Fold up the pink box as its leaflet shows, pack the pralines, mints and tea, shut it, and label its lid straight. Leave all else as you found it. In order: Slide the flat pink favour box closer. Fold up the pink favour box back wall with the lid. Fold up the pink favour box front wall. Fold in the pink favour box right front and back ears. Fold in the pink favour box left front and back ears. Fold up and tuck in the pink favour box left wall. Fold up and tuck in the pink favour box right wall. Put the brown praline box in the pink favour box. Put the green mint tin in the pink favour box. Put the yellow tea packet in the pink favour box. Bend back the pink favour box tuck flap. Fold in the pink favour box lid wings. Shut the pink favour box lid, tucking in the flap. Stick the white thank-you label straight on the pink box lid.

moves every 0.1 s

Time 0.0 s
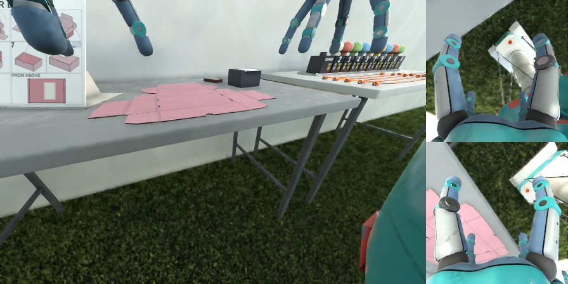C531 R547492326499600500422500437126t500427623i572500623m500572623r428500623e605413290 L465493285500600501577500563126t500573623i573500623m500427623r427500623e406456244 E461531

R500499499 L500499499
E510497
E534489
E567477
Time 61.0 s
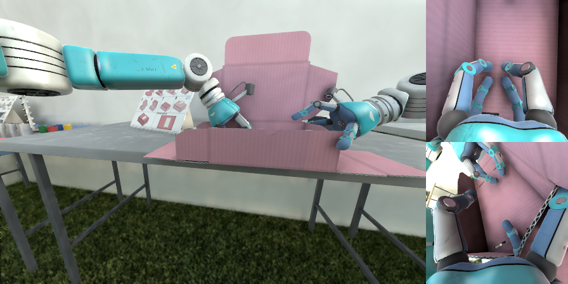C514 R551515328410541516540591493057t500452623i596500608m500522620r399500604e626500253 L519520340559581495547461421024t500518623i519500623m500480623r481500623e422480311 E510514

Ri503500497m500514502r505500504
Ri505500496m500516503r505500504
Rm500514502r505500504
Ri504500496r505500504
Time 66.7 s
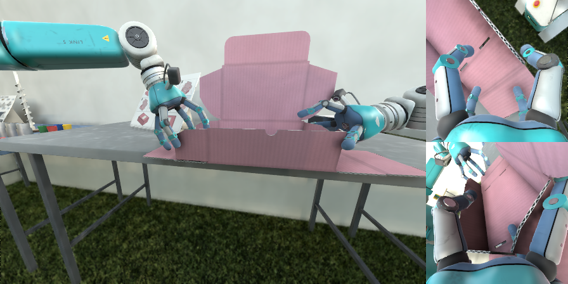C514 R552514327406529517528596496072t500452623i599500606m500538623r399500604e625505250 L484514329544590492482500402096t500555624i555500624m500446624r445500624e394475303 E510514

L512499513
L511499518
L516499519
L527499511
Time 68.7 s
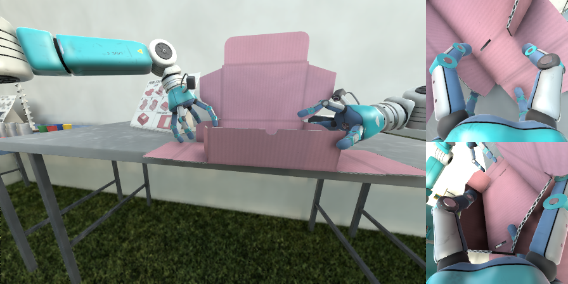C514 R552514327406528516528596496071t500452623i599500606m500536622r404500608e625505250 L488514348544590492482500402099t500556624i557500623m500444623r443500623e407475308 E510514

L503499481
L501499478
L507499478
L523499481
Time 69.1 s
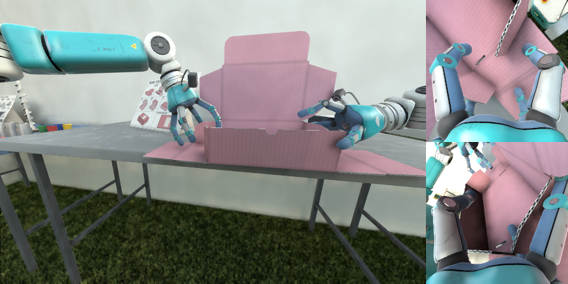C514 R552514327406529516528596496071t500452623i599500606m500536622r404500608e625505250 L490514339544590493483501402102t500556624i557500623m500441623r443500623e404475307 E510514

L539499484
L549499487m500503500
L549499490
L533499493t500501499m500502500
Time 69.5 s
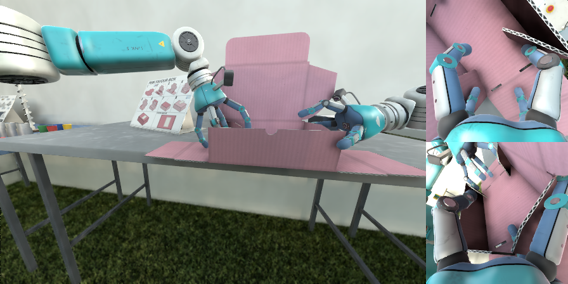C514 R552514327406529517528596496072t500452623i600500605m500537622r404500608e625505250 L509514334543590492482500402097t500556624i557500623m500445623r443500623e417475310 E510514

L512499498
hold
Lm500499500
L497498501t500497500i495500500m500504500r503500500
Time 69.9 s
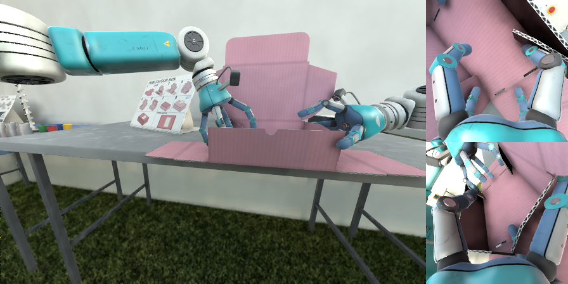C514 R553514327406529517528596496072t500452623i600500605m500537622r404500608e625505250 L510514334544590492482500402097t500556623i557500623m500445623r443500623e420475311 E510514

L478497504t500496500m500505500r510500500
L457497507t500496500i495500500m500505500
L447497507498499499500t500497500i495500500m500505500r504500500
L450496504496498498500i495500500r503500500e456498486
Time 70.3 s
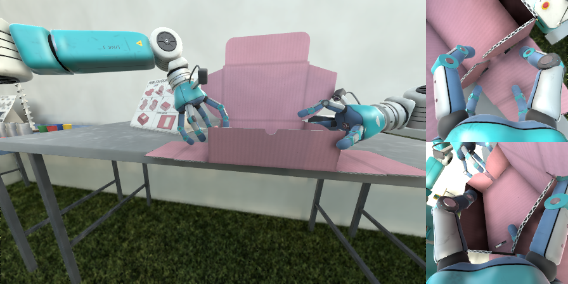C514 R553514327406529517528596496072t500452623i600500605m500537622r404500608e625505250 L492513337545589491483499401086t500551623i551500623m500452623r452500623e407476308 E510514

L460495496493495495500t500498500i495500500
L471495488489491492500t500497500m500501500
L479496484487490491500t500499500i499500500r501500500
L482496483487490491500t500488499i481500497m500519497r519500497
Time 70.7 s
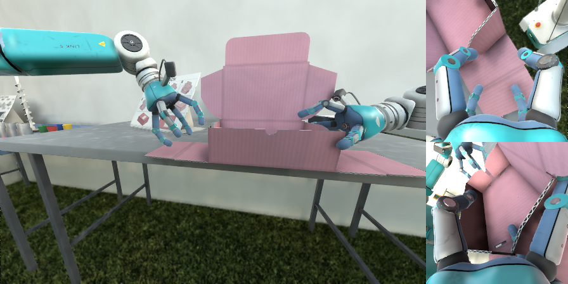C514 R553514327406529517528596496072t500452623i600500605m500537622r404500608e625505250 L480511331556581484495485401082t500549623i547500623m500453623r453500623e391477301 E510514

L483495483488489490500t500498500i499500500m500501500r501500500
L482496483488489490500m500497500r497500500
L482496483487490490500
L483496483487490490500
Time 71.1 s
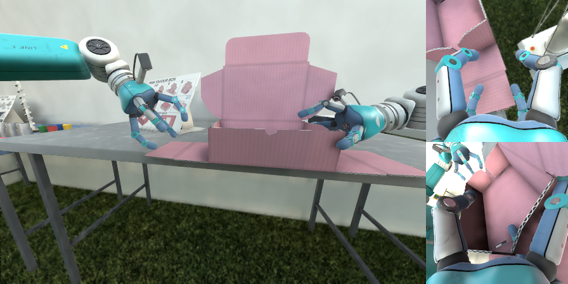C514 R553514327406529517528596496072t500452623i600500605m500537622r404500608e625505250 L474510325569570481505469405077t500546623i544500623m500455623r455500623e379480292 E510514

L483495482488490491500i502500500
L483496482487490491500
L483496483487490490500
L483496483488490490500
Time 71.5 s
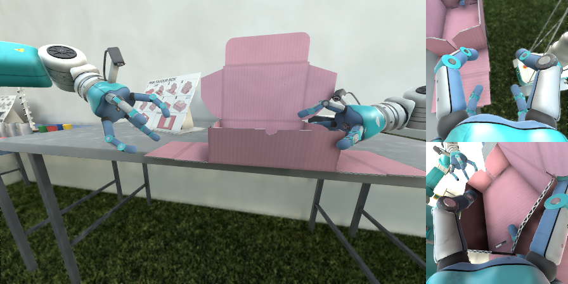C514 R553514327406529517528596496072t500452623i600500605m500537622r404500608e625505250 L465507316582553481514448416080t500547623i546500623m500454623r453500623e368480281 E510514

L483495482488490490500
L484496483488491491500
L490498490492494494500
L497499497
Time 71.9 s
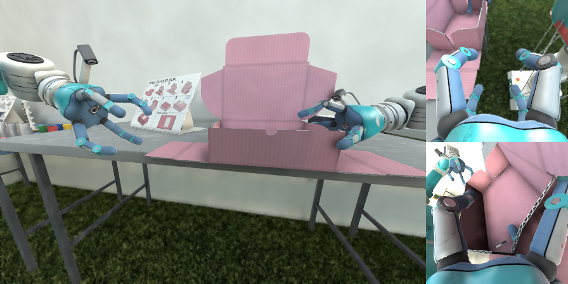C514 R553514327406529517528596496072t500452623i600500605m500537622r404500608e625505250 L460506311590542484517436425080t500547623i546500623m500454623r453500623e360479270 E510514

R499506500499500501500 L500499500500500500500
hold
L500502500t500496500i496500500m500504500r504500500
L500517501500500498500t500488500i488500500m500512500r512500500
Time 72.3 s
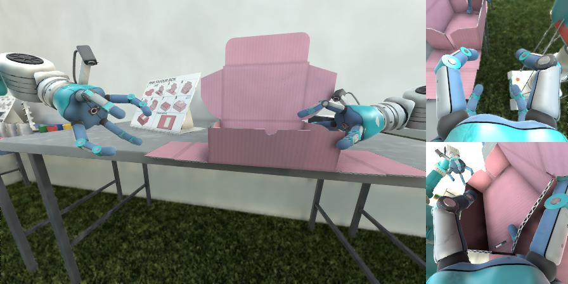C514 R552514327406529517528596496072t500452623i600500605m500537622r404500608e625505250 L460507311589542484516436425076t500545623i545500623m500455623r455500623e360479269 E510514

R499505500500500501500 L499532502499500497500t500488500i488500500m500512500r512500500e502520501
R499505499500500502500 L500536506499501497500t500489500i489500500m500511500r511500500e505525504
L502530511500500497500t500492498i487500497m500513497r513500497e507524506
R499505499500500502500 L504518517500500498500t500498500i498500500m500503500r503500500
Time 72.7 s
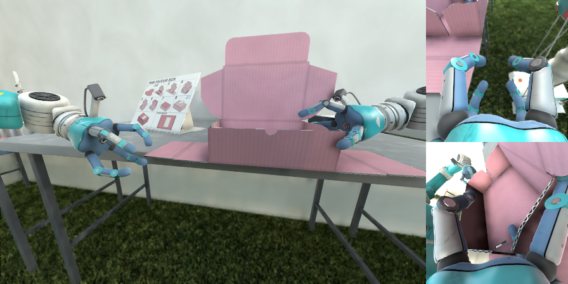C514 R553514327405528517528596496072t500452623i600500605m500537622r405500608e625506250 L461521314591537483513434426048t500531622i530500622m500470622r469500622e362488271 E510514

L505503522501500500500t500492498i489500497m500511497r511500497
L505488516504500501500t500484495i478500492m500522492r522500492
R500506499500500501500 L504479509507500501500t500498500i496500500m500504500r504500500
L506482522t500507502i509500503m500490503r491500503
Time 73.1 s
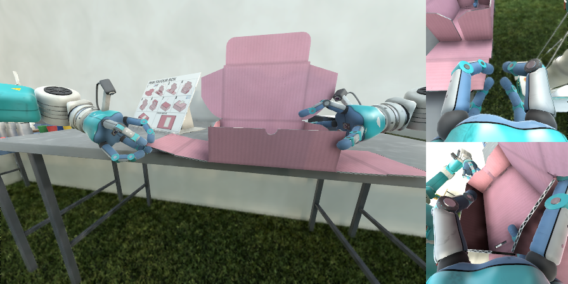C514 R553514327405527517527596497072t500452623i600500605m500537622r405500608e625506250 L463516321591539485513440421028t500523620i519500619m500481619r481500620e365489275 E510514

L510491541502500501500m500482506
R499506500m500506501r497500498 L513495550t500506502m500483504
Ri499500501m500509501r495500496 L513491546499500500500m500489502e531503532
Rm500513501r495500496 L514479529496499499500
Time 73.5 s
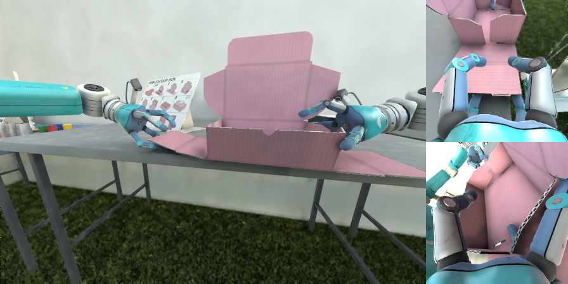C514 R553514327405527518527596497071t500452623i601500604m500536622r400500605e625506249 L468513340591539485513439422056t500532623i531500623m500463625r467500623e376492287 E510514

Rm500517501r498500498 L515466512493499497500m500502499
Rm500519500r503500502 L518461501494500492500m500506499
Rr503500503 L522461497496500488500r503500499
L527466495497500488500m500504499
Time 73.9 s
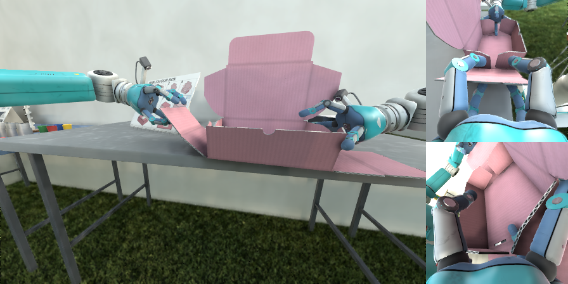C514 R553514327405527517527596497072t500452623i601500604m500537623r400500605e625506249 L476497341595526482505432427052t500532623i531500623m500467624r466500623e381490292 E510514

Rm500505499r499500499 L532470494498499490500r504500499
Rm500508498 L534477493499499491500
Rm500511498r499500499 L535484493499500492500
Rm500513499r501500500 L533492494499500493500r503500500e517506509
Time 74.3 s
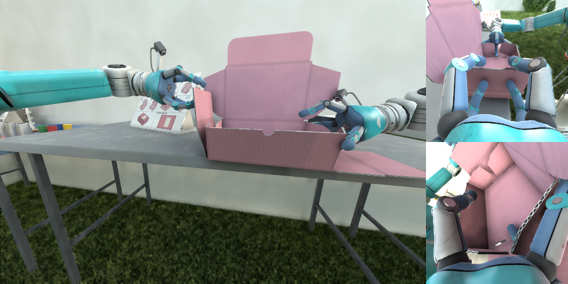C514 R553514327405527517527596497071t500452623i601500604m500536621r399500604e625506250 L491488338597513482496430429050t500532623i531500623m500468623r468500623e387493296 E510514

Rm500515500 L532497494499500495500e516506508
Rm500517500 L528502494
L524506495
L514504498
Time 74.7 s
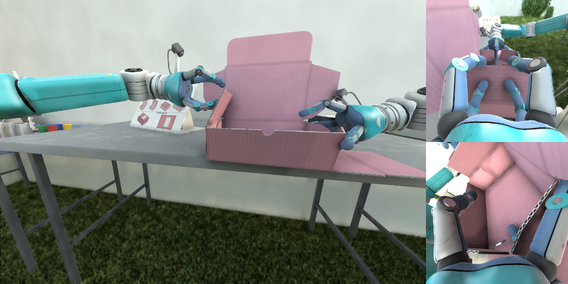C514 R553514327405527517527596497072t500452623i601500604m500537622r400500605e625506250 L502489336598510481494430429050t500532623i531500623m500468623r471500623e394495299 E510514

L506501499r499500500
L502500500
Lr498500501
Ri498500502m500506500 Lr497500501
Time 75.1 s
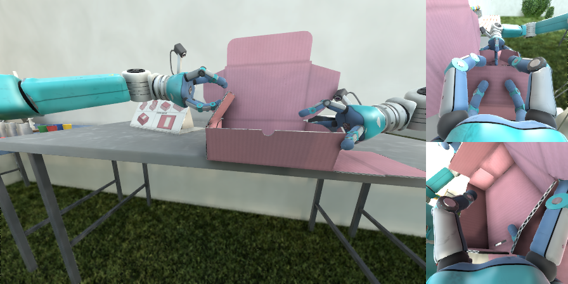C514 R553514327405527517527596497072t500452623i601500604m500537622r400500605e625506250 L503489336598510482494430429050t500532623i531500623m500469623r471500622e395495300 E510514

Ri499500501m500510501r499500499
Rm500513501 Lr496500501
Rm500518500
Lr495500501
hold
Lr494500502
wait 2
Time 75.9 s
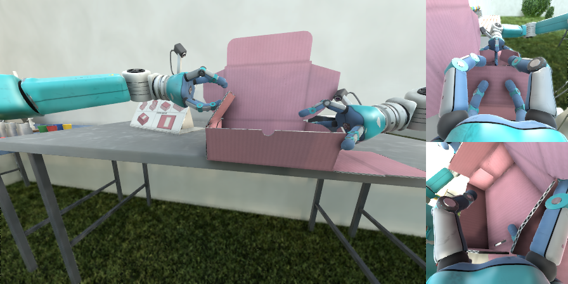C514 R553514327405527517527596497072t500452623i601500604m500537623r400500605e625506250 L503489336598510482494430429050t500532623i531500623m500469623r470500623e395495300 E510514

Lr494500501
Lr493500501
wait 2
Ri495500505m500507499r505500504 Lr493500502
Ri494500506m500510499r505500505
Rm500513499
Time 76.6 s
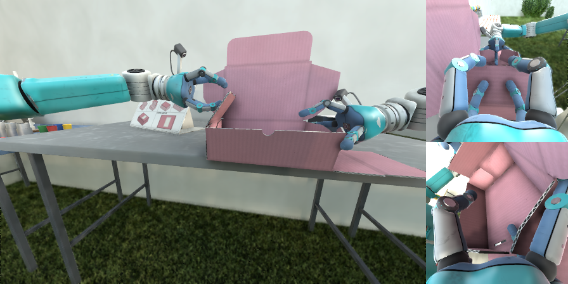C514 R553514327405527517527596497071t500452623i600500605m500536622r401500606e625506250 L503489336598510482494430429050t500532623i531500623m500469623r469500623e395495300 E510514

Lr493500501
Rm500516500
Rm500517500
Rm500518500
Lr494500501
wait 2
Rm500507499
Ri494500505m500510499r505500504
Rm500513498
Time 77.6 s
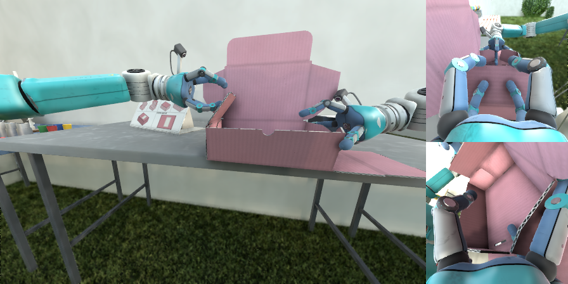C514 R553514327405527517527596497071t500452623i598500607m500536622r402500607e625506250 L503489336598510482494430429050t500532623i531500623m500469623r468500623e395495300 E510514

Rm500515499 Lr495500501
Rm500516500
Rm500518500
Rm500519500
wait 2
L494510507500502501500t500498500i499500500m500501500r501500500
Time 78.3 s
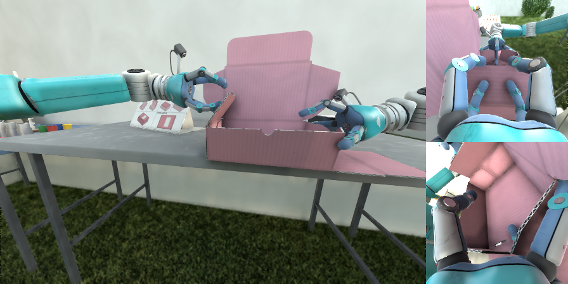C514 R553514327405527517527596497072t500452623i596500608m500537622r403500608e625506250 L502490336598511481494430429050t500532623i531500623m500469623r468500623e395495300 E510514

L487520513501504503500t500491498i488500497m500512497r512500497
L487525512501504504500t500481493i474500489m500526490r527500489
L492524507501503506500t500473486i463500478m500536479r536500479
L497519503502502510500t500504502i506500503m500493503r493500503
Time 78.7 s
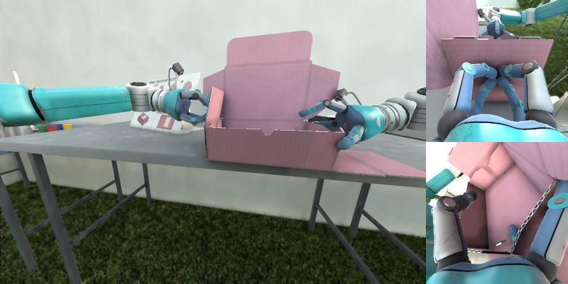C514 R553514327405527517527596497072t500452623i596500608m500537622r403500608e625506250 L498500340595519476496430428004t500510615i506500612m500493613r494500612e397497300 E510514

L500512501504501514500t500515507
L502506500505500517500t500522509m500480509r479500510
L503502499505500518500t500516505
L505501499505500519500t500511503i507500502
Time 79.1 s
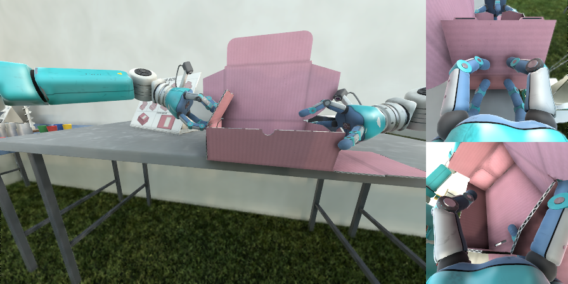C514 R553514327405527517527596497072t500452623i596500608m500537622r403500608e625506250 L498504341588543478512436424044t500531624i525500622m500473623r473500623e397488303 E510514

L506501498504500519500
L506502498504500519500i505500501e512470508
L506504498505500519500t500500499i505500501e513470507
L506504499505500519500t500494498i505500502
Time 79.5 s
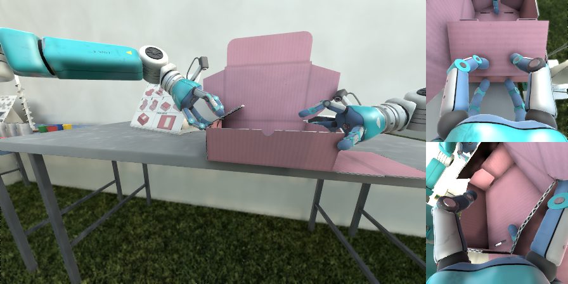C514 R553514327405527517527596497072t500452623i596500608m500537622r403500608e625506250 L500505340573566483528448420049t500535625i527500622m500472623r473500623e401475306 E510514

L505505499504500519500t500493498i505500502
L505505499504500519500t500494498
L505505499504500519500t500497499i505500502
Ri496500503m500506500 L505506499504500519500t500498500i505500503
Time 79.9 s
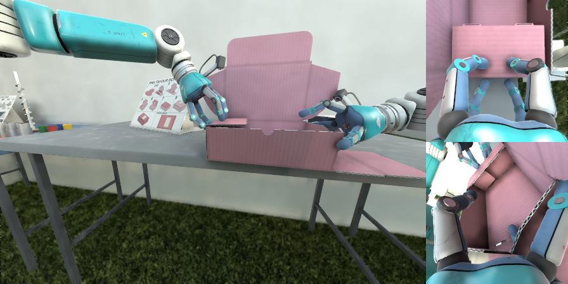C514 R553514327405527517527596497072t500452623i596500608m500537622r404500608e625506250 L501505340553584488541463417043t500529623i527500622m500472623r473500623e409466308 E510514

Rm500509499 L505508499503500520500
Ri496500503m500512499r503500502 L505510498503500520500i506500504
Ri496500503m500515499r503500502 L505513498503500521500i507500504
Rm500517500 L505516498503501521500
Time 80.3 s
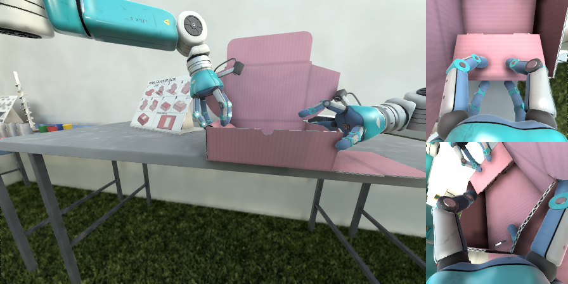C514 R553514327405527517527596497071t500452623i595500609m500536622r406500609e625506250 L502508340528596494549481415042t500528623i531500624m500472623r473500623e420458309 E510514

Ri496500503m500518500 L504514499503501520500i505500503
L502512499504500519500i499500500
L502512499504500518500i496500498
L501509499503500512500i495500498
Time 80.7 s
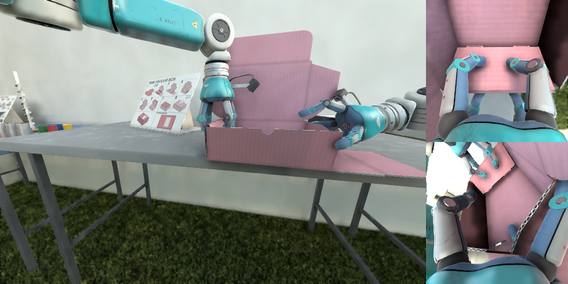C514 R553514327405527517527596497072t500452623i594500609m500537622r406500609e625506250 L502512339502600500552498414043t500528623i531500624m500472623r473500623e434455309 E510514

Li496500498
Li497500499
Li496500499
Lt500499499
Li498500499m500503500r504500500
L499499500t500499500m500504500r505500500
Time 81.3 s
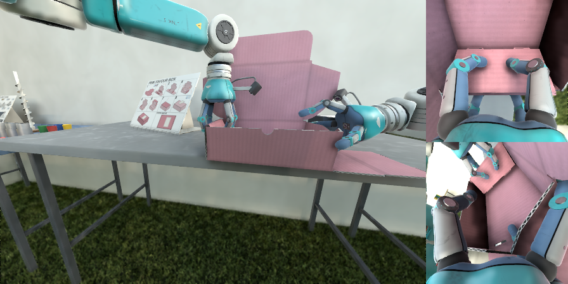C514 R553514327405527517527596497072t500452623i594500609m500537622r406500609e625506250 L502513339501600500552500414042t500528623i530500623m500473623r474500623e436455309 E510514

L497498500t500501500
L496497500i499500500m500504501r501500500
L496498500m500504500r499500500
L497498500i499500500m500504500
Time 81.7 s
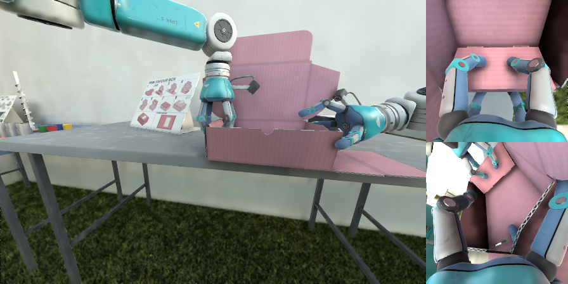C514 R552514327405527517527596497072t500452623i594500609m500537622r406500609e625506250 L501512340501600500552500414039t500530623i531500624m500477623r475500623e435454309 E510514

L497499501m500505500
Lm500505500
L498499500t500499500m500505500
Lm500505500
Lt500499500m500503500
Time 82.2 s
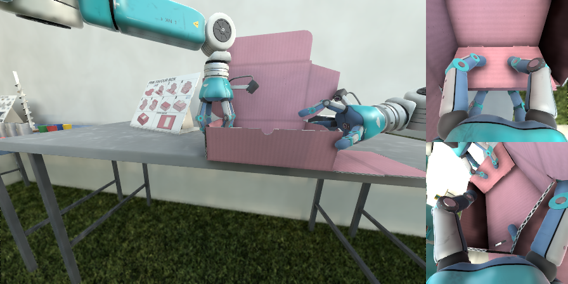C514 R552514327405527517527596497072t500452623i594500609m500537622r406500609e625506250 L501512340501600500552500414035t500531623i532500624m500482624r475500623e434454309 E510514

Lt500487495i480500492m500517491r518500492
Lt500474488i464500481m500531477r534500480
Lt500467481i456500469m500539464r540500468
Lt500483491i473500484m500529477r521500486
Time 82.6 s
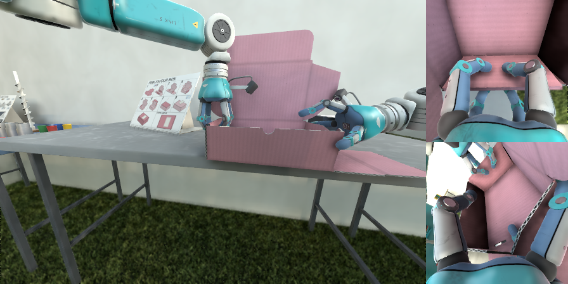C514 R553514327405527517527596497072t500452623i594500609m500537622r405500609e625506250 L500512340500600500552500415012t500517618i517500618m500491619r491500616e434454309 E510514

Lt500489494i479500488m500523482r517500489
Lt500486491i474500483m500528476r522500484
L502498499t500483489i471500479m500531472r525500480
L502497499
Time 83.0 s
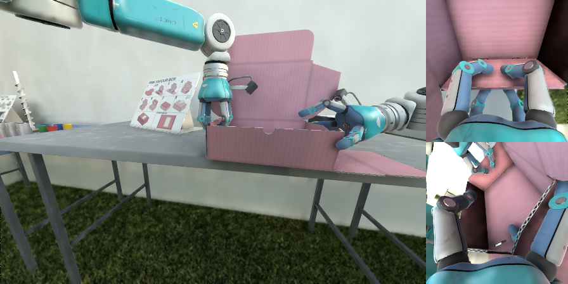C514 R553514327405527517527596497072t500452623i594500610m500537622r405500609e625506250 L500512340500600500552500414011t500516618i517500619m500491620r491500617e434454309 E510514

Lm500530471
Li471500478
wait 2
L501500500t500488493i477500485m500526479r519500486
L500502500t500493497i484500491m500519486r512500492
L500503500t500498499i490500495m500513491r507500496
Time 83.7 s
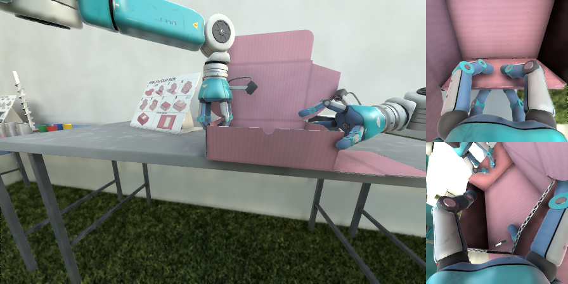C514 R552514327405527517527596497072t500452623i594500610m500537622r405500609e625506250 L500513340500600500552500414012t500517618i517500619m500491620r491500617e434455309 E510514

L500504500t500500501i494500497m500510493r503500498
Lt500503501i498500500m500505497r499500501
Li499500500r498500501
Lt500502501i500500501m500503499r496500502
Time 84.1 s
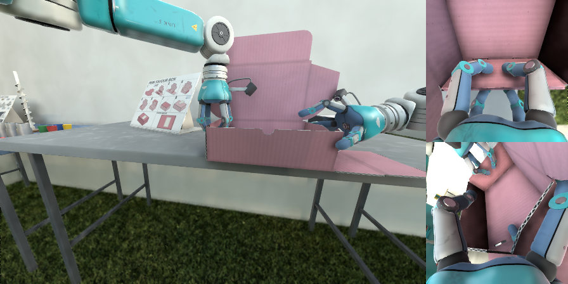C514 R552514327405527517527596497072t500452623i594500610m500537622r406500609e625506250 L500513340501600500552500414015t500520620i518500619m500491619r489500618e434455309 E510514

Lt500502501i501500501m500501500
hold
L501500499t500500499m500501500r501500500
L502498500i500500499m500500499r501500499
L502496500m500500499
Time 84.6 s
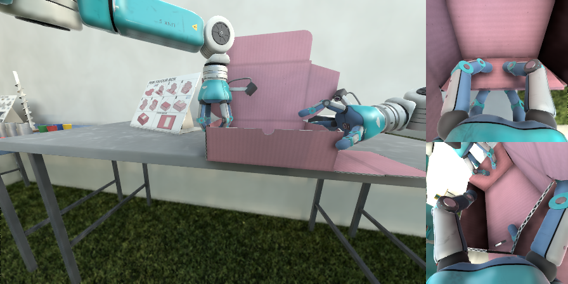C514 R552514327405527517527596497072t500452623i594500610m500537622r406500609e625506250 L500513340501600500552500414018t500521620i519500620m500490620r488500619e434455309 E510514

L502494500
L501490500
L501487500
L500490500i498500499
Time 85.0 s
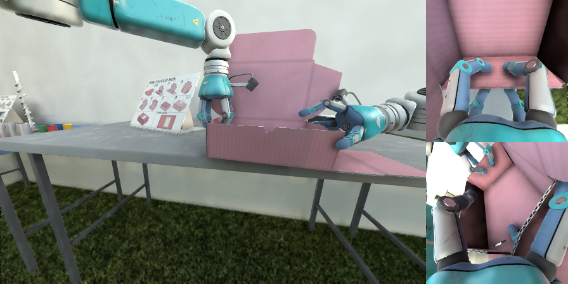C514 R553514327405526517526596497072t500452623i594500610m500537622r405500609e625506250 L500510340501600500552500414020t500521620i520500620m500488620r488500618e435454309 E510514

Rm500505500 L500495500t500499500m500503499r501500499
Rm500509499r503500502 Li497500499
Rm500512499 Li496500499m500504499r502500499
Ri497500502m500514499 Lt500502502i499500501m500502500r497500503
